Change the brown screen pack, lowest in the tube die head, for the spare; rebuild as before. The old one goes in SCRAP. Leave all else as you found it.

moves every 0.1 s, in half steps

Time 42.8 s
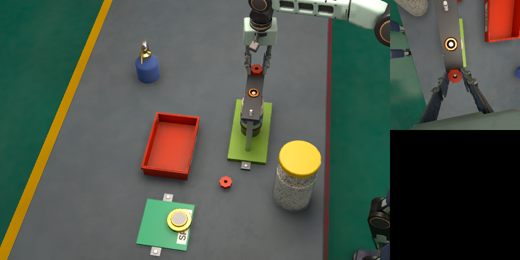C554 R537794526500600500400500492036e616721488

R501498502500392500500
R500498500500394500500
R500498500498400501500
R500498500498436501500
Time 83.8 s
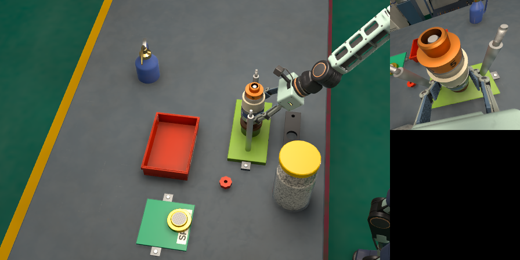C554 R535824505430571511516500599074e648716507

hold
R515486497
R524486495
R537486493
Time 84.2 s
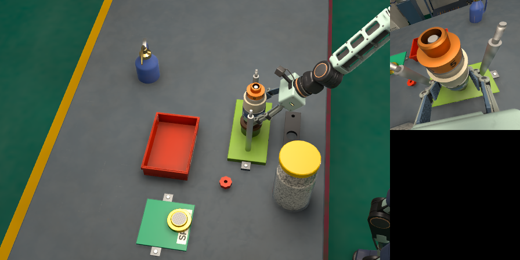C554 R536824505431571511516500599074e649715507

R547486493
R555488497e545504512
R554488503e548506512
R547490513e543504508
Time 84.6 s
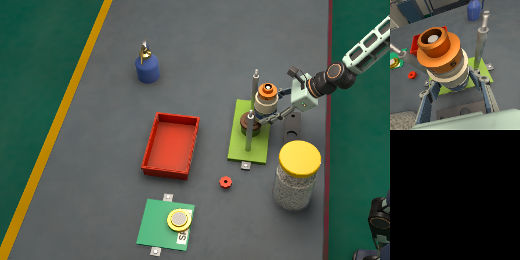C554 R546824505430571512517500599074e658715510

R538490522e537504503
R533492538e532506504
R529494551e531508505
R529496568e531512509
